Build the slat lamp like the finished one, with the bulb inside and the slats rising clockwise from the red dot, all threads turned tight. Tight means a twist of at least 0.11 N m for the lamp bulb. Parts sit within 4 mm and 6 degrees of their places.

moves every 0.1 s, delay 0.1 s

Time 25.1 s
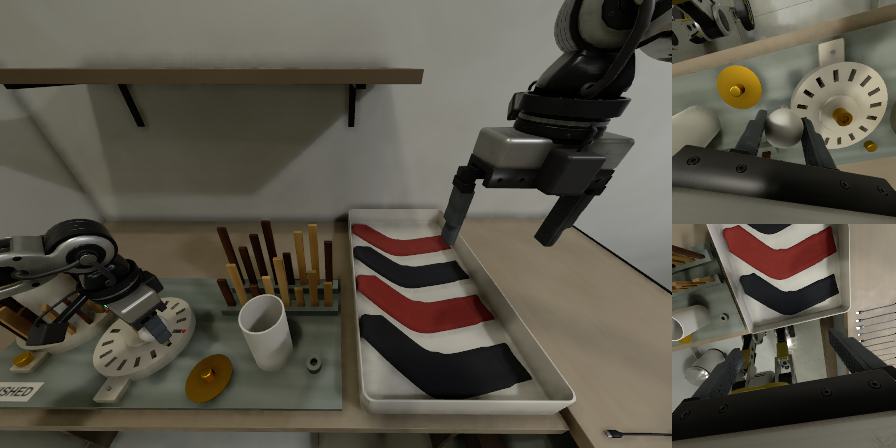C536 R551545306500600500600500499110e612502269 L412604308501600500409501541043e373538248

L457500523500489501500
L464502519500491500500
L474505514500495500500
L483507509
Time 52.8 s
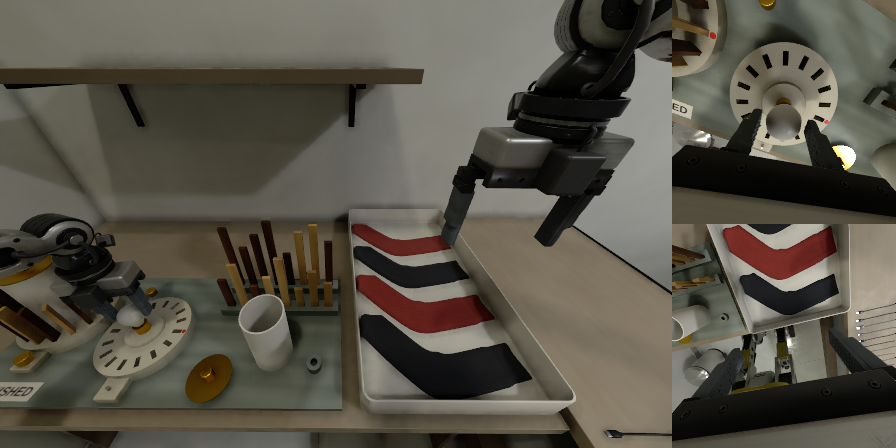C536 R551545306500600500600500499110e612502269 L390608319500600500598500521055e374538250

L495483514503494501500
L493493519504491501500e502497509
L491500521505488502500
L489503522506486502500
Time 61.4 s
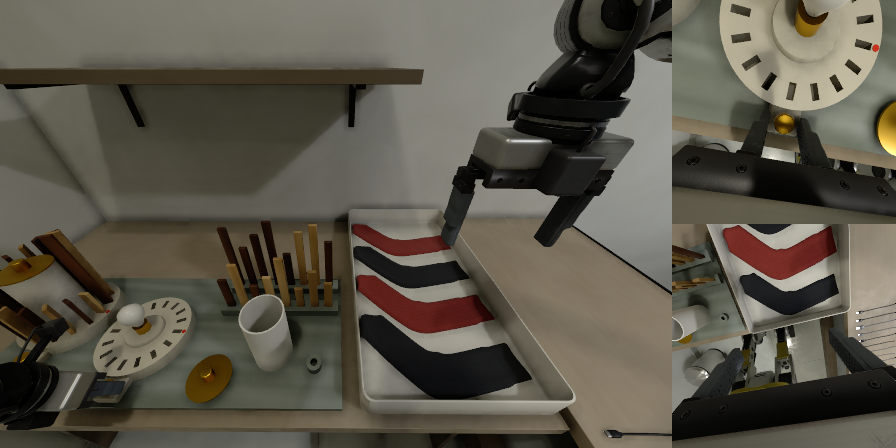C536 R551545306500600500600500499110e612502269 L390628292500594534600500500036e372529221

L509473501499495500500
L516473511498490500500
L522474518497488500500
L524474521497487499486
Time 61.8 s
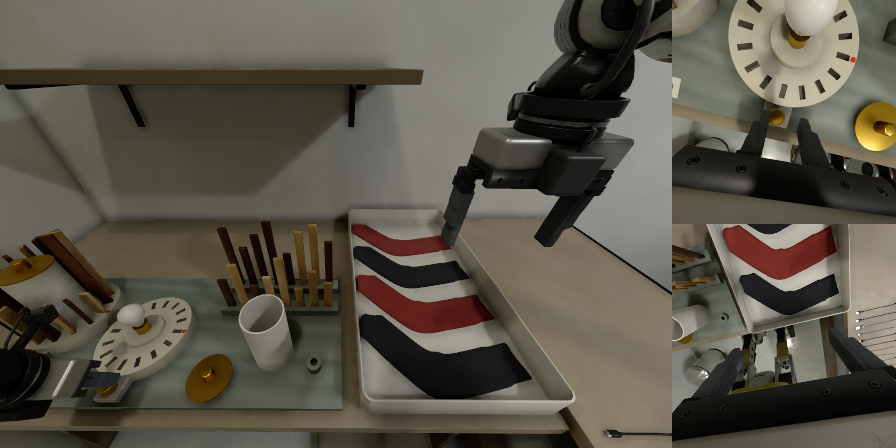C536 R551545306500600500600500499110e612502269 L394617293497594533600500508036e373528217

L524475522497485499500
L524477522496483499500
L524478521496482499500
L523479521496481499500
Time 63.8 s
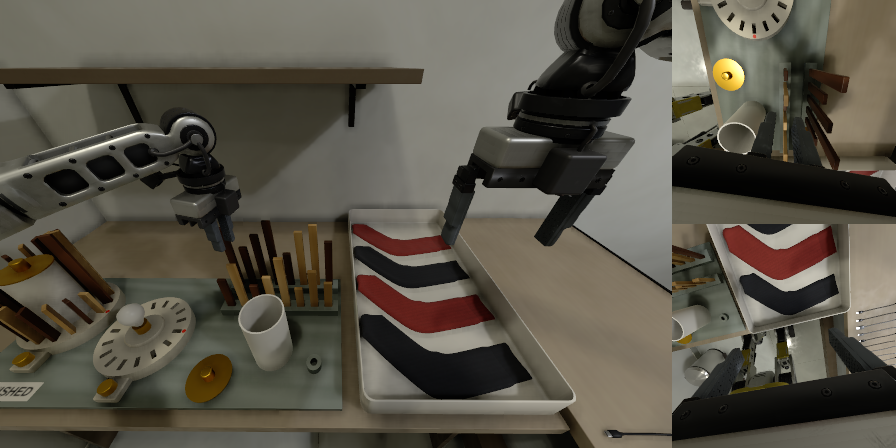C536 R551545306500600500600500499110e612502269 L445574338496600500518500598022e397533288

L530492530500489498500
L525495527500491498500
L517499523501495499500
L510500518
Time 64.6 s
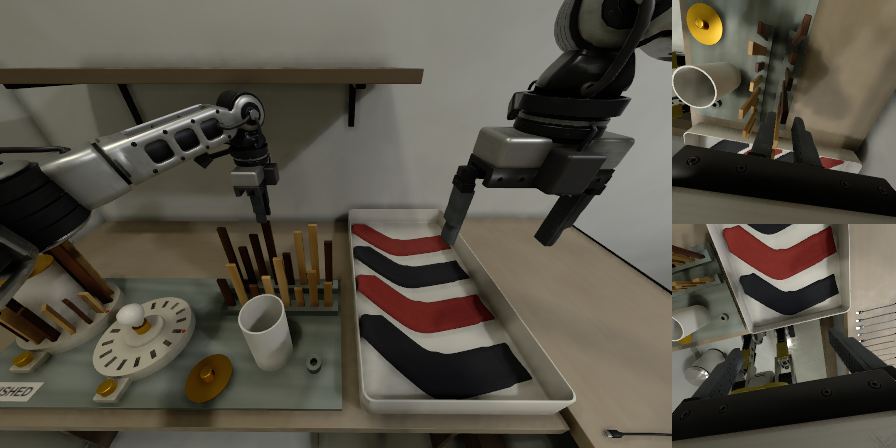C536 R551545306500600500600500499110e612502269 L459571356500600500500500600022e417530299

L500507500
L500514500
L500517500
L499514500
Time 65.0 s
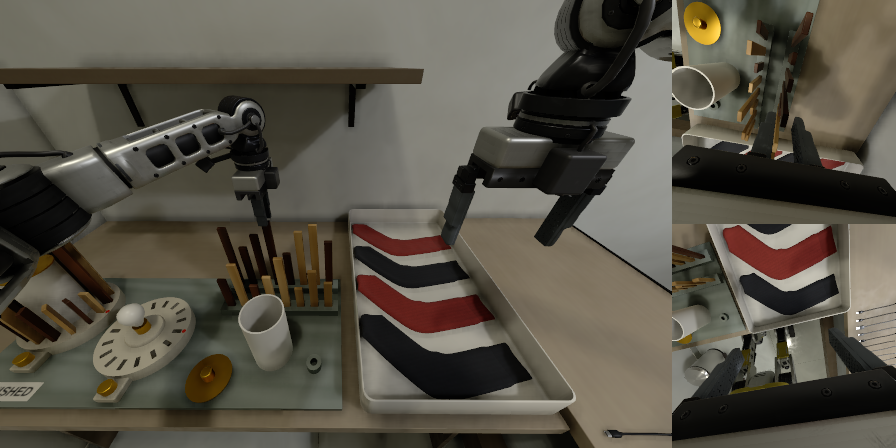C536 R551545306500600500600500499110e612502269 L459574356500600500500500600022e416532299

L499508500
hold
hold
L500500500500500500478
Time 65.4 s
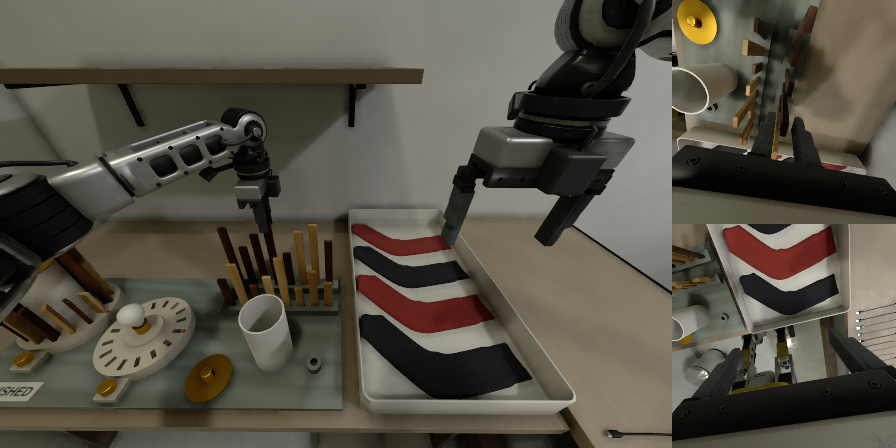C536 R551545306500600500600500499110e612502269 L459577356500600500500500600022e416533299

hold
hold
hold
L500496500
L500489500
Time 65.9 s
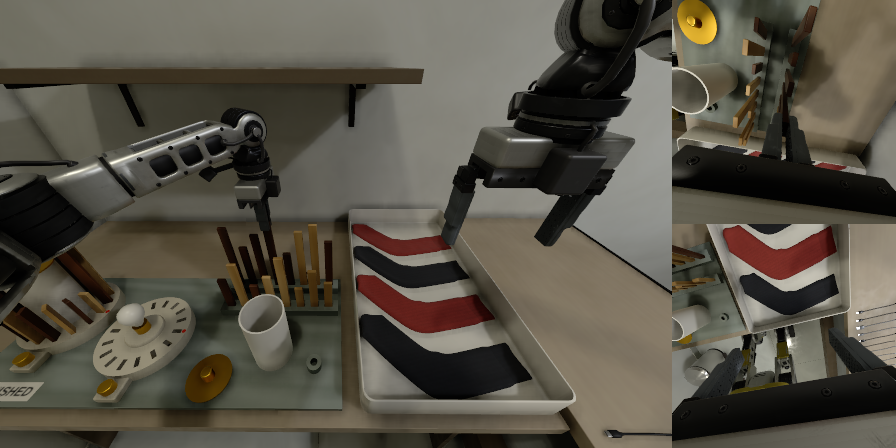C536 R551545306500600500600500499110e612502269 L459577356500600500500500600007e416533299

L501484500
L501486500
L500491500
L500495500
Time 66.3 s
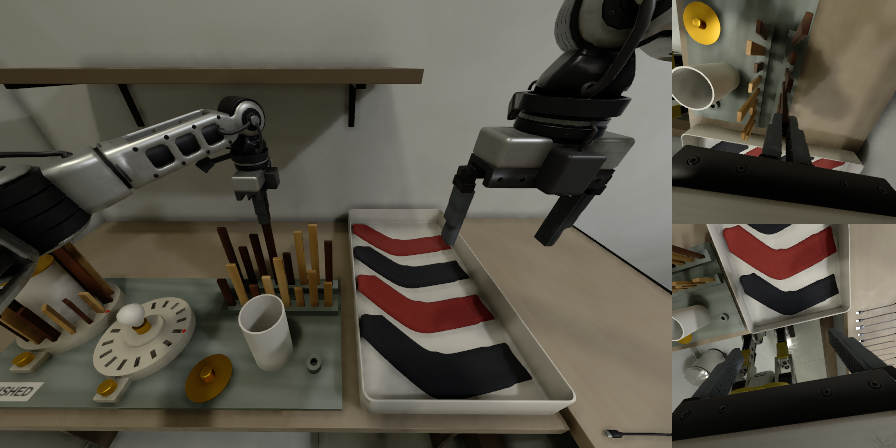C536 R551545306500600500600500499110e612502269 L459572356500600500500500600007e416531299

L498497494500499500500
L494496483500497500500
L482495477500493500500
L466494478500488500500
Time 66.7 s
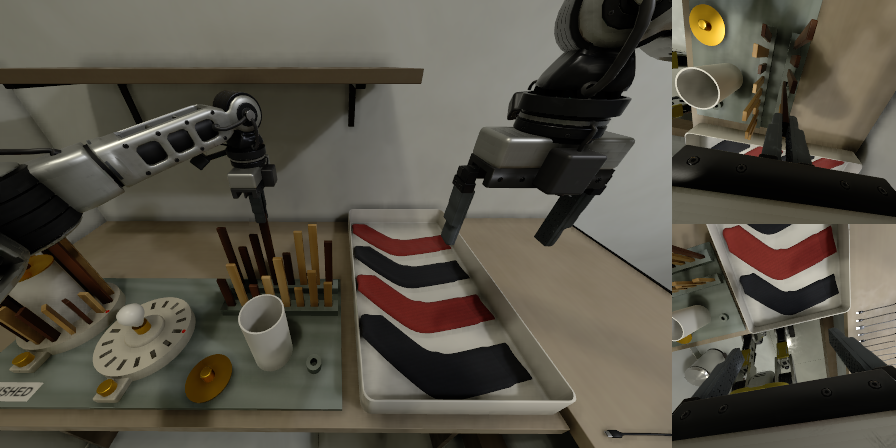C536 R551545306500600500600500499110e612502269 L458570352500600500498500600007e413531298

L453493485499485499500
L447493492499484499500
L446494493500485500500
L447496489500487501500
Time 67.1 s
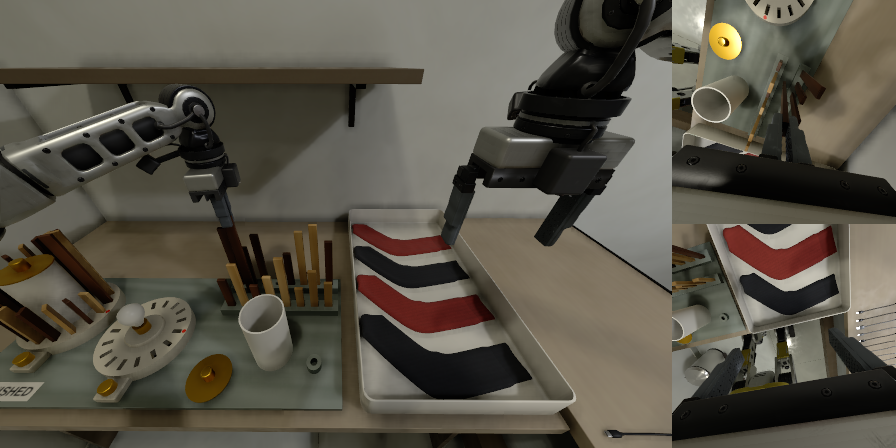C536 R551545306500600500600500499110e612502269 L441568346501600500478500598007e399531289

L450498481500489501500
L453501473500492500500
L460503470500496500500
L469504471
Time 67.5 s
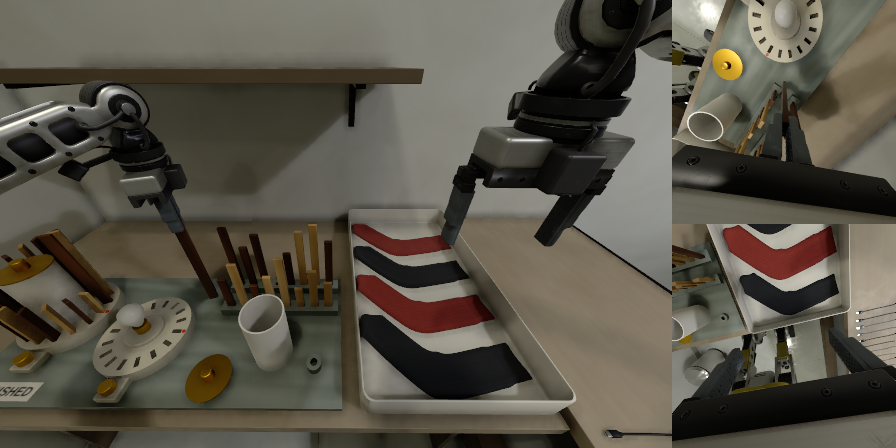C536 R551545306500600500600500499110e612502269 L419567338500600501463499593007e386532276

L478505477
L485504484499500500500
L491503490
hold
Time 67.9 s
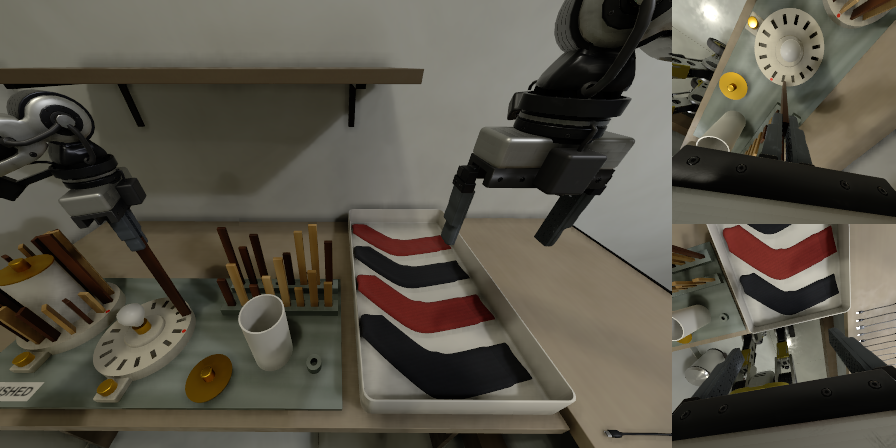C536 R551545306500600500600500499110e612502269 L409568328500600500462500592007e379533264

hold
hold
hold
L497500499
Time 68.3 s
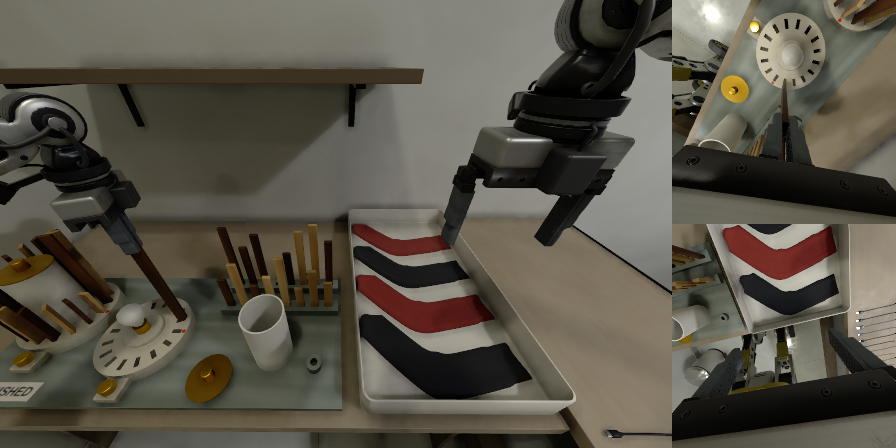C536 R551545306500600500600500499110e612502269 L408569326500600500462500592007e379533263

L495502499
L496503499
L498504499
L500506500
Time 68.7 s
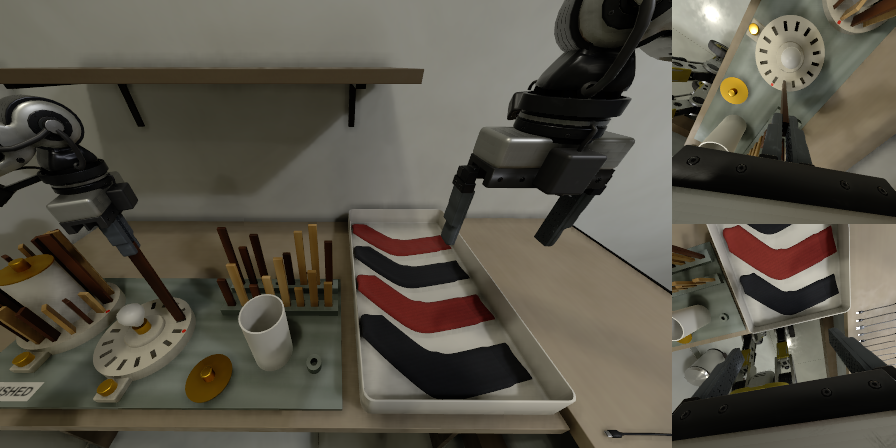C536 R551545306500600500600500499110e612502269 L406570326500600500462500592007e378533262

L500507500
L500505500
hold
hold
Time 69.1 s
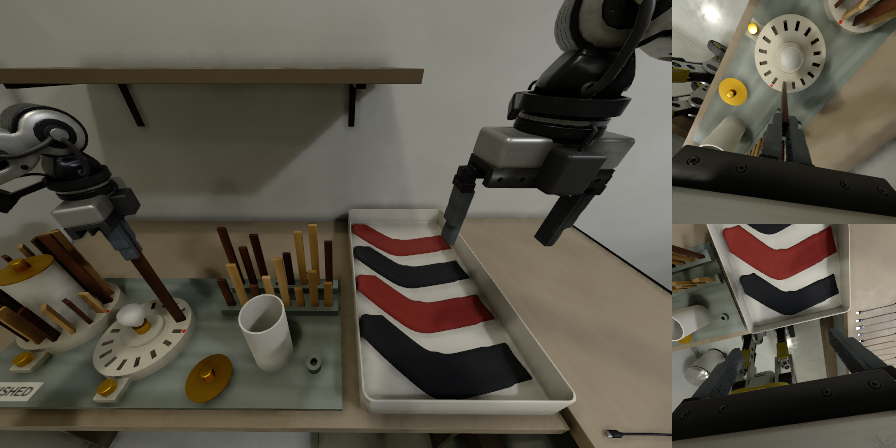C536 R551545306500600500600500499110e612502269 L406572326500600500462500592007e378534262

hold
L500505500
L500509500
L500508500
L500504500500500500510
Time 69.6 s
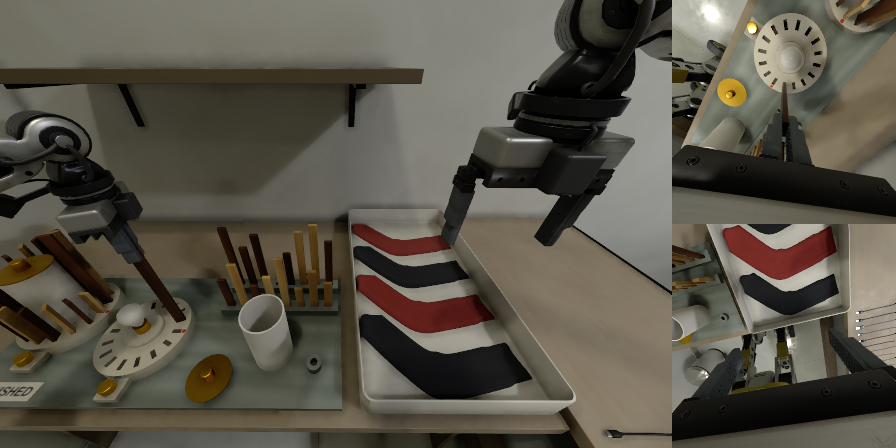C536 R551545306500600500600500499110e612502269 L406574326500600500462500592007e378534261

L500501500500500500506
L500498500e499496500
L500486500
L504475501
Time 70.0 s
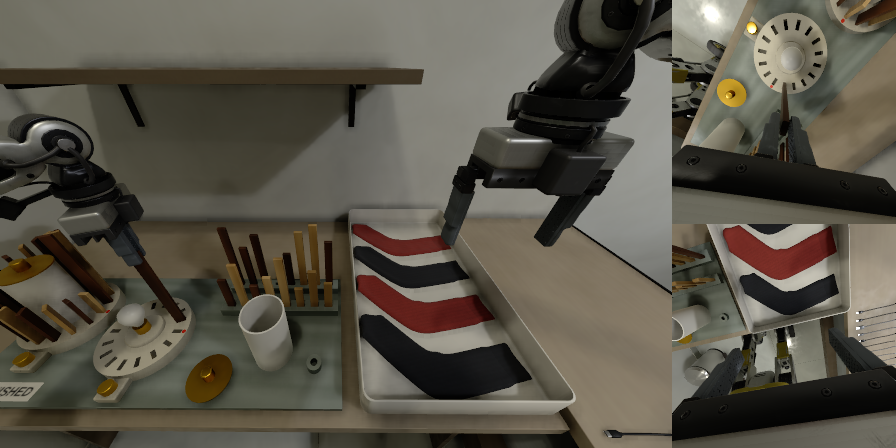C536 R551545306500600500600500499110e612502269 L406574326500600500462500592013e378534261

L521476506500502500500
L539483513500505500509
L551492517500507500500
L554499517500508500500
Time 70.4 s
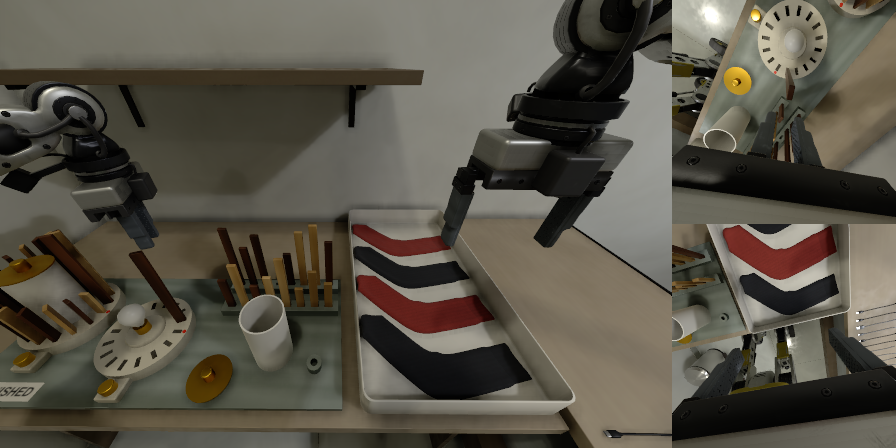C536 R551546306500600500600500499110e612502269 L417566330500600500466500594022e381532268

L554502516500508500500e527496534
L554502516500509500500
L555501517500509500500
L555502517500509500500e536491530
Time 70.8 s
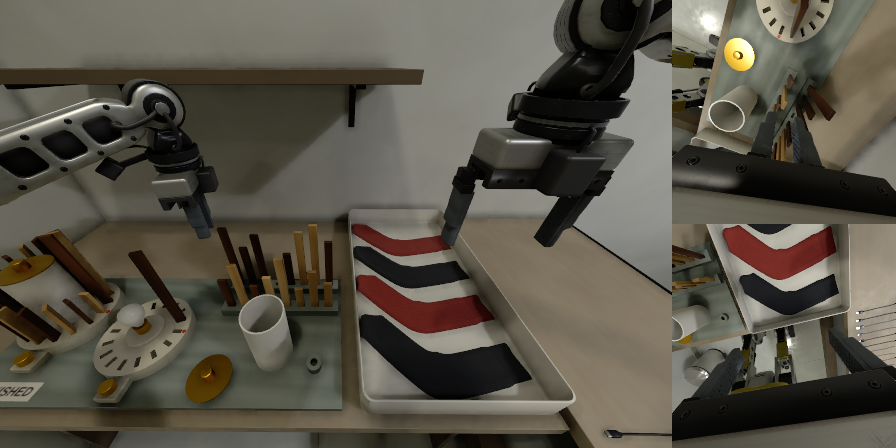C536 R551545306500600500600500499110e612502269 L440566337500600500478500598022e393530283

L555503517501509500500e538488527
L554503517501509500500
L554505517500508499500
L554507517500507499500
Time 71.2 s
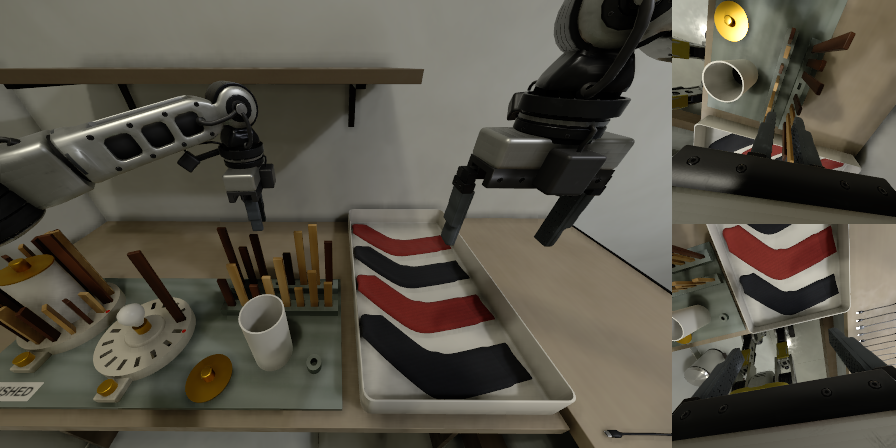C536 R551545306500600500600500499110e612502269 L464567344500600500491500600022e409527296

L551511518501506500500
L546513519501505500500
L533511518
L519508515
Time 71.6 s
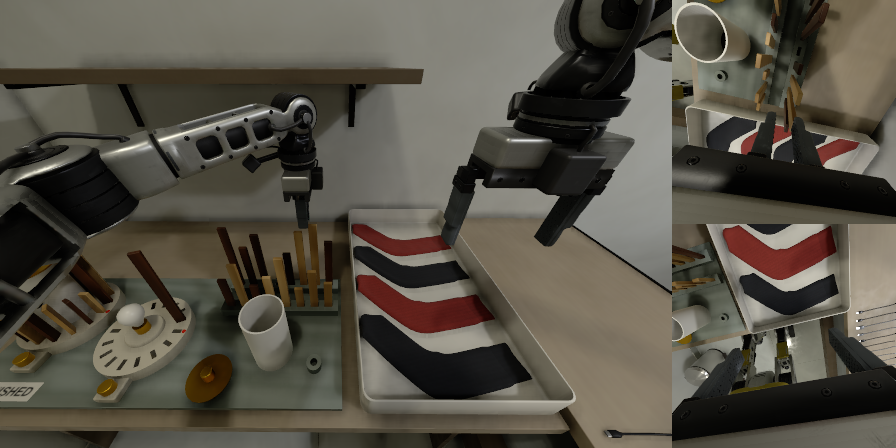C536 R551545306500600500600500499110e612502269 L484572352500600500499500600022e430527304

L507505509
L502502504
L500500501
L500500500500501500500
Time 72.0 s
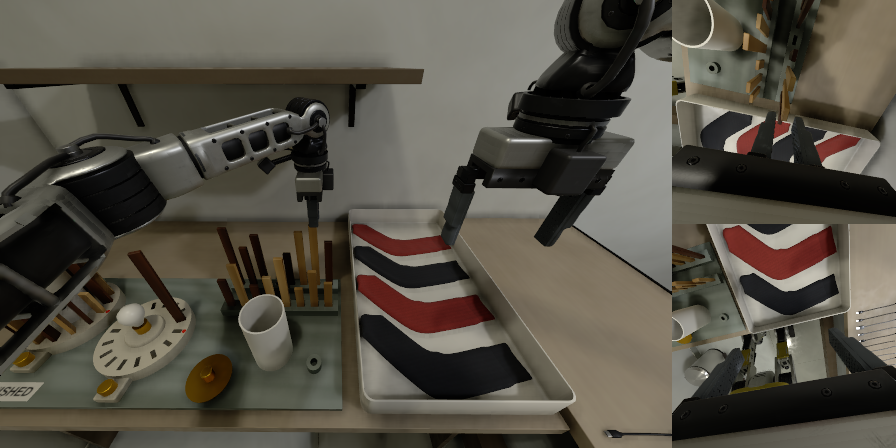C536 R551545306500600500600500499110e612502269 L488573356500600500499500600022e437528305

hold
hold
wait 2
L500506500
L500512500
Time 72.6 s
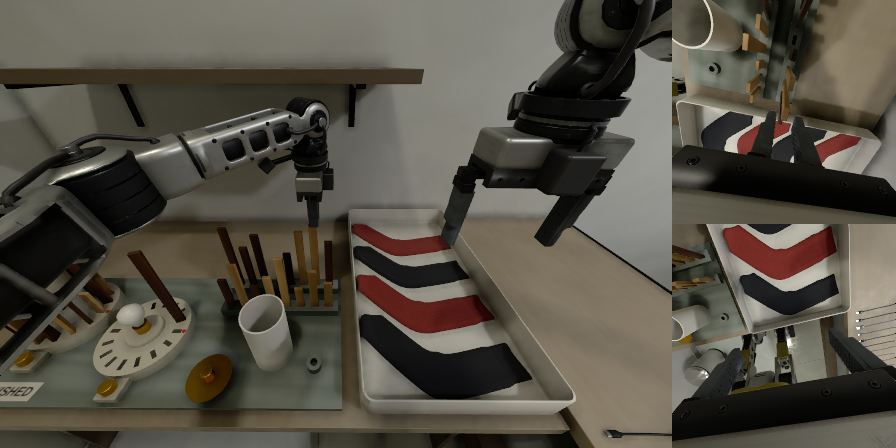C536 R551545306500600500600500499110e612502269 L488573356500600500500500600022e437528305

L500514501
L500510501
L500506500
hold
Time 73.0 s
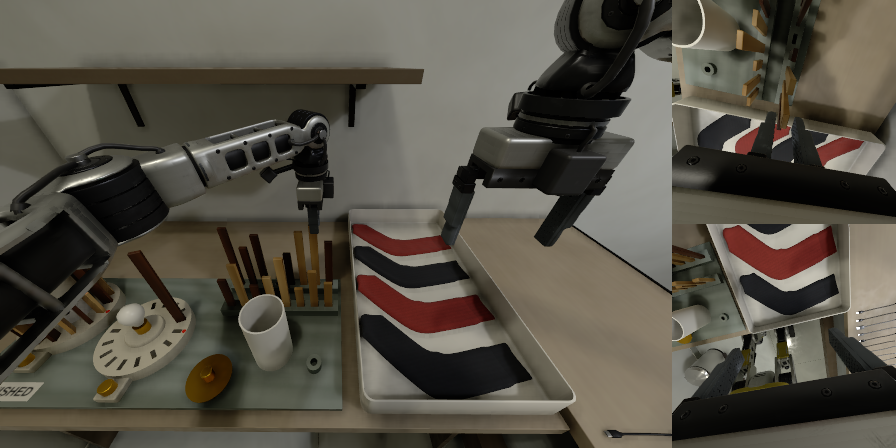C536 R551545306500600500600500499110e612502269 L488578356500600500500500600022e437530305

hold
L500500500500500500478
hold
hold
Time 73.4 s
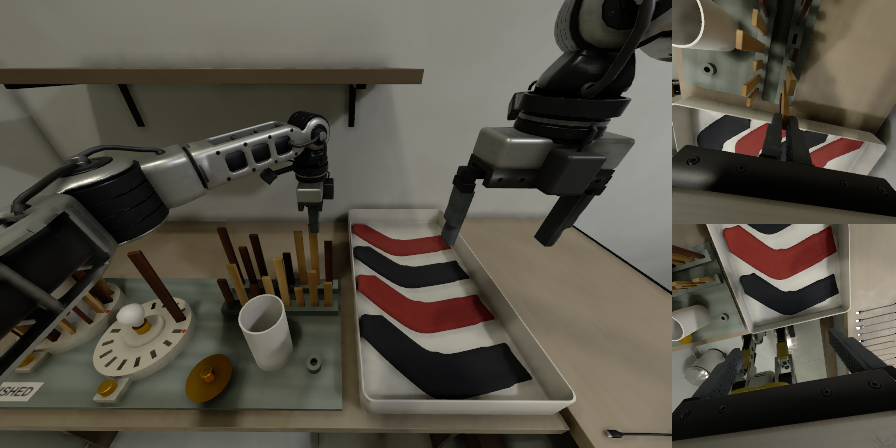C536 R551545306500600500600500499110e612502269 L488579356500600500500500600007e437531305

hold
L500499500
L500492500
L500485500
L500484500
L500488500
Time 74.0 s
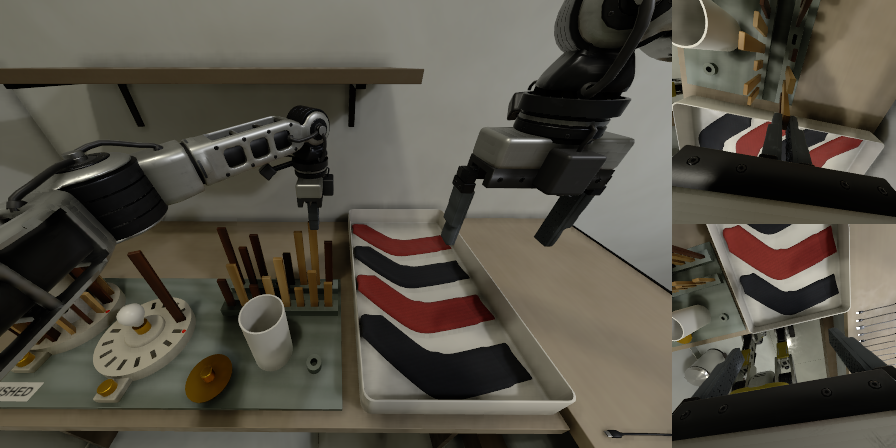C536 R551545306500600500600500499110e612502269 L488576356500600500500500600007e437529305

L500493500
L500497498500499500500
L496497489500496500500
L492496479500494500500
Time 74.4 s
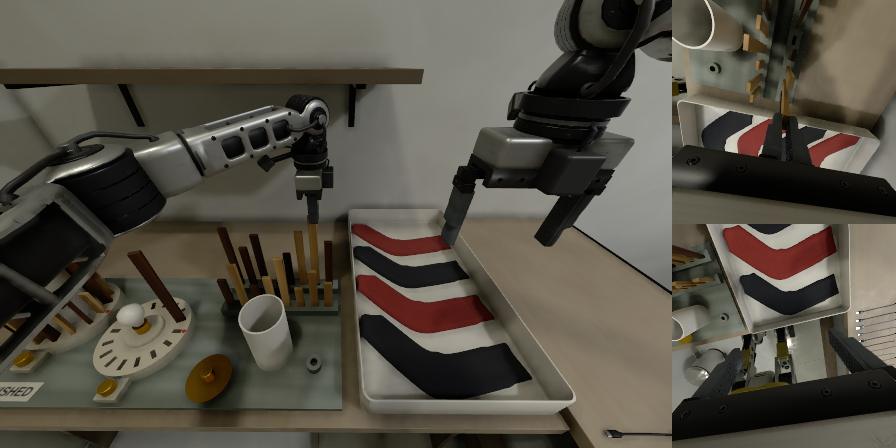C536 R551545306500600500600500499110e612502269 L488572355500600500500500600007e437527305

L487496478500492500500
L482496483499489500500
L472496490499486500500
L462495495500483500500
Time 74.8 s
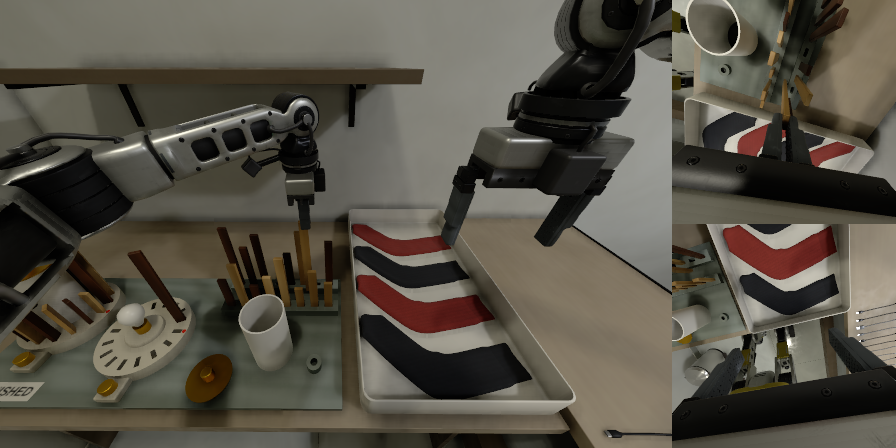C536 R551545306500600500600500499110e612502269 L483570348500600500488500599007e427527303

L453494499500481500500
L448493502500480500500
L445494504500480500500
L444495504500481500500
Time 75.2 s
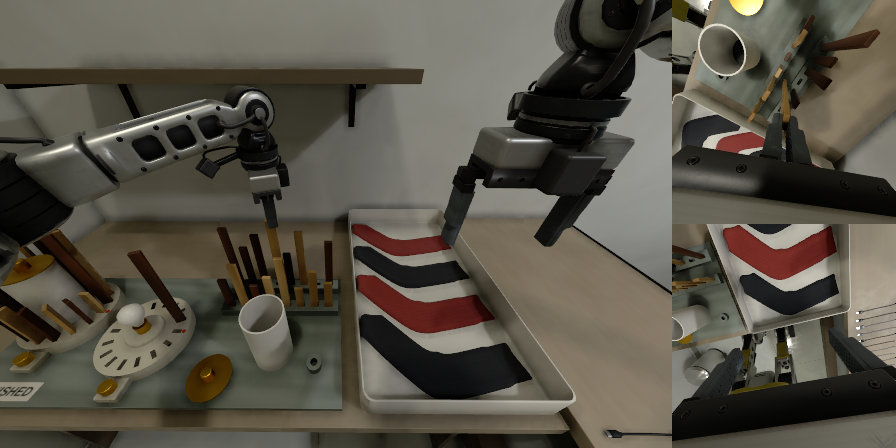C536 R551545306500600500600500499110e612502269 L464568346500600500461500592007e413527297

L443497502500482500500
L443498499500482500500
L444499494499486500500
L444500490499491501500
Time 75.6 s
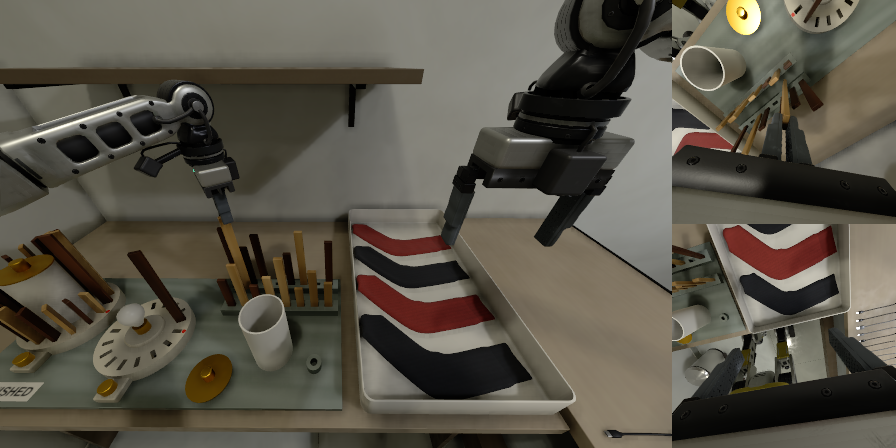C536 R551545306500600500600500499110e612502269 L440567347501600501438500578007e399528289

L446503484500494501500
L449506480500496500500
L456507480500498500500
L465506482
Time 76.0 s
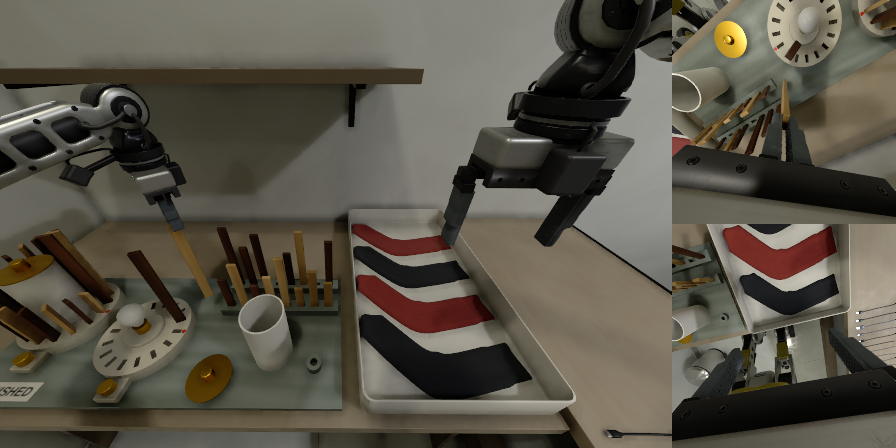C536 R551545306500600500600500499110e612502269 L417568340500600500429500571007e387529277

L476505486
L484503490
L492502495
L497501498
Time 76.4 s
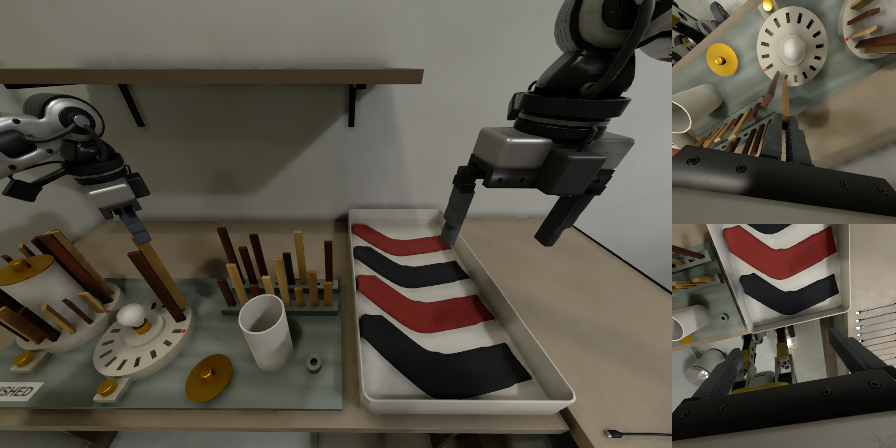C536 R551545306500600500600500499110e612502269 L405570334500600500429500571007e381531268

hold
hold
L499501499
L498502497
L498503497
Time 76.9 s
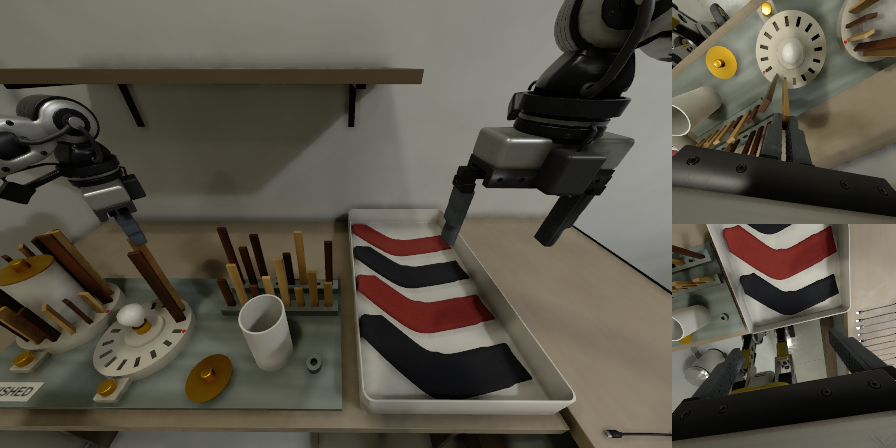C536 R551545306500600500600500499110e612502269 L404570333500600500429500571007e381531267

L499504499
L500506500
L500507500
L500505500
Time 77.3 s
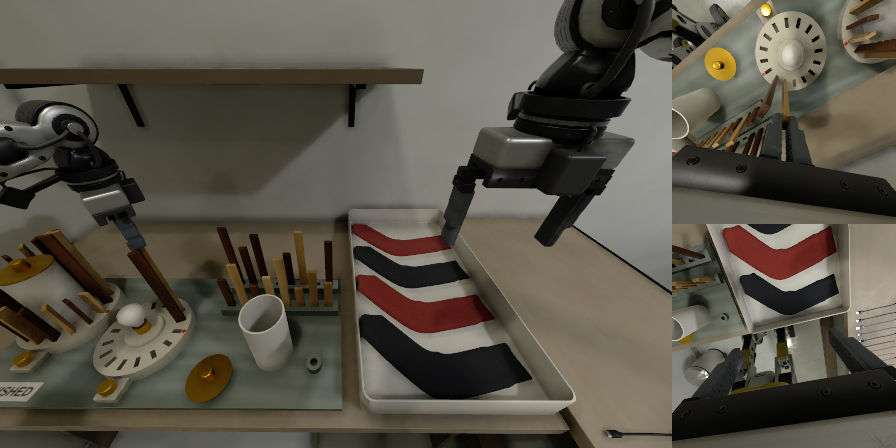C536 R551545306500600500600500499110e612502269 L404572333500600500429500571007e380532266

hold
hold
hold
L500505500
L500509500
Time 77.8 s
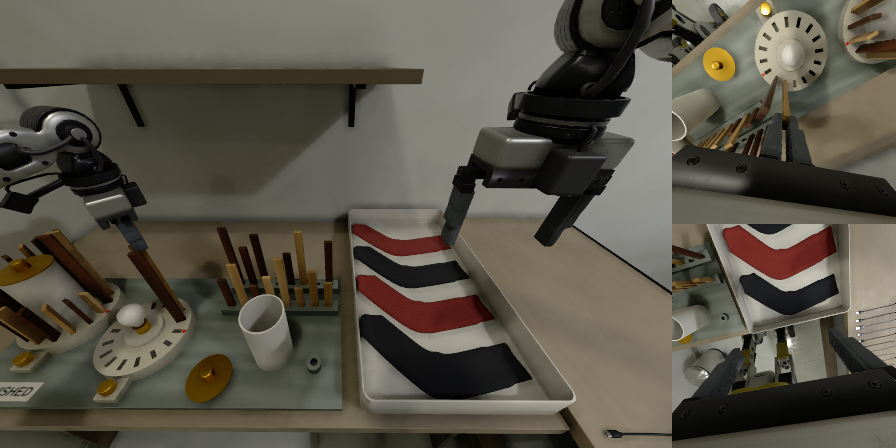C536 R551545306500600500600500499110e612502269 L404573333500600500429500571007e380532266

L500508500
L500503500500500500510
L500501500500500500506
hold
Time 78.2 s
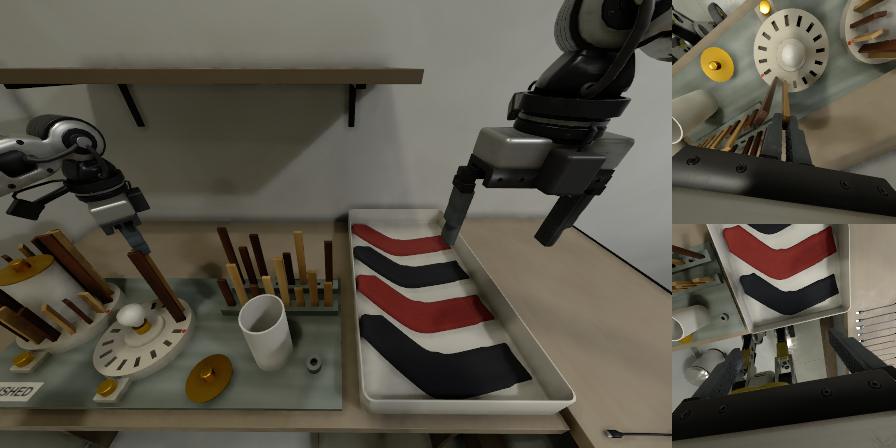C536 R551545306500600500600500499110e612502269 L404576333500600500429500571011e380533266

hold
L500497500
L500487500e501492500
L501477501
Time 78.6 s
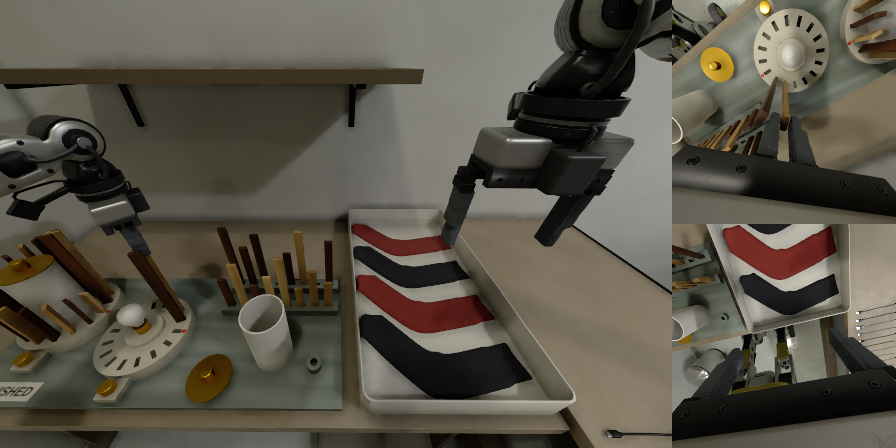C536 R551545306500600500600500499110e612502269 L404576333500600500429500571013e380533266

L506477504500503500500
L512483507500507500509
L515492509500510500500
L516499510500512500500
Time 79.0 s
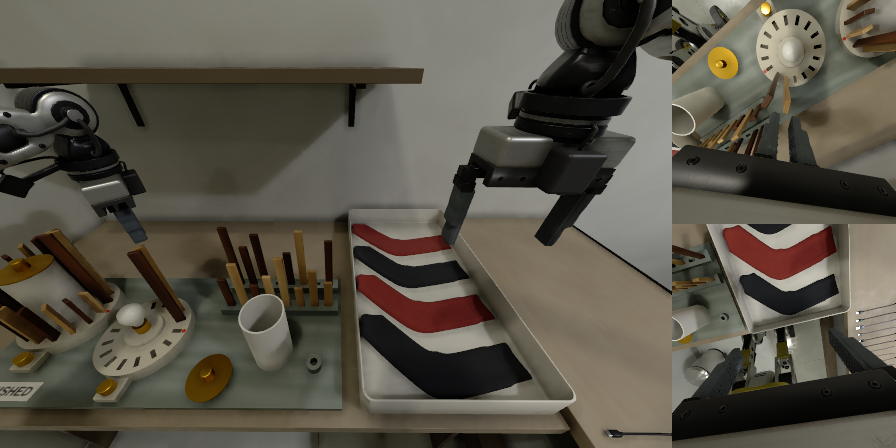C536 R551545306500600500600500499110e612502269 L406567334500600500433500574022e382529268

L519503512500515500500
L521504513500518500500
L522504514500519500500
L521504514500519500500
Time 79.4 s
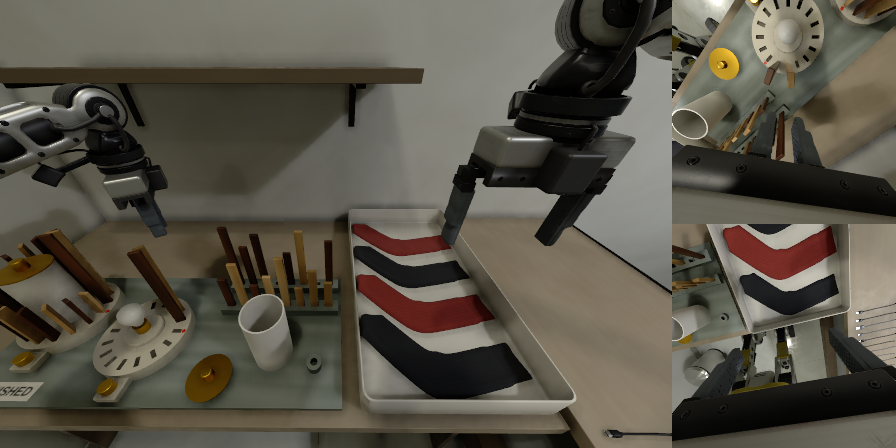C536 R551545306500600500600500499110e612502269 L414568339500600500450500587022e386529275

L521505514500519500500
L521505513500519500500
L520505513500517500500
L518506513501515500500
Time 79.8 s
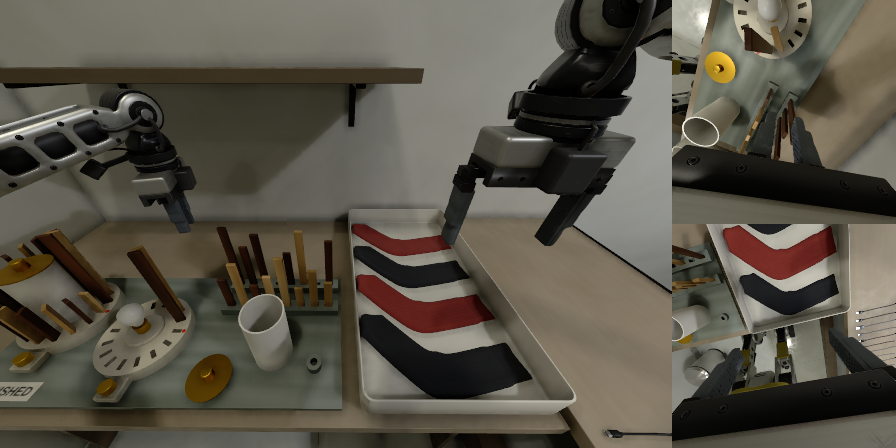C536 R551545306500600500600500499110e612502269 L423569345500600500477500597022e392529282

L519507513501513500500
L519508514500511500500
L515508516500507500500
L510507517500504500500
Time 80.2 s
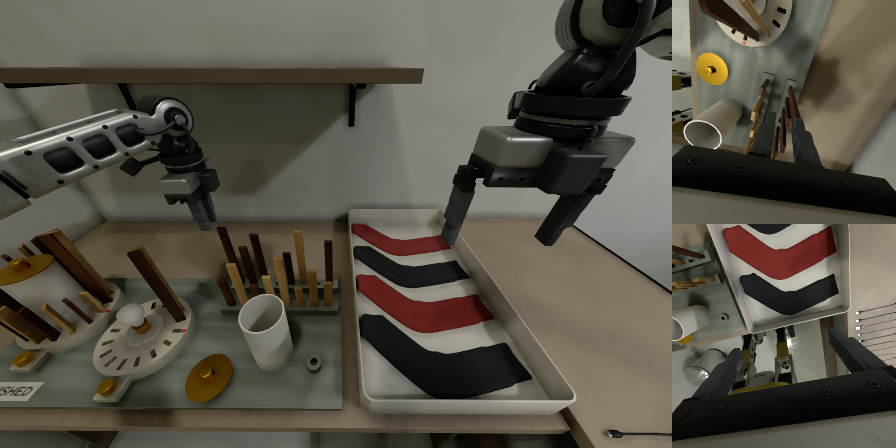C536 R551545306500600500600500499110e612502269 L431572351500600500496500600022e398530288

L505504511
hold
hold
hold
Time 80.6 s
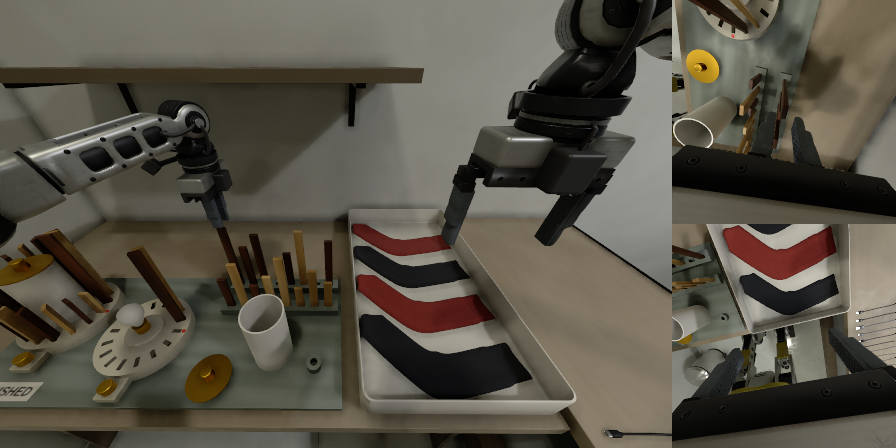C536 R551545306500600500600500499110e612502269 L434574356500600500500500600022e403530292

hold
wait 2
L500507500
L500515500
L500517500
